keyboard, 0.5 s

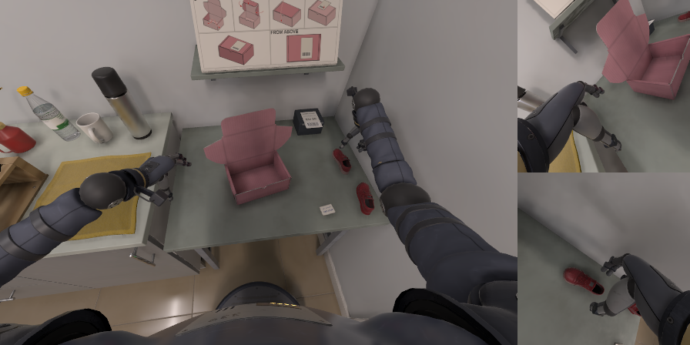R 364 555 527, -26 97 -3, 96 26 11, 68, tips 15 5 124, 24 88 125, 6 88 125, -10 41 66, -21 39 59. L -249 498 334, 8 97 22, -28 24 -93, 96, tips 15 13 123, 24 -106 124, 6 -106 125, -10 -40 66, -22 -39 60. Base. Head -3 54. Camera 671, 0 81 59, 100 0 0

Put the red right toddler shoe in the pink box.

R> d2 f65 w2
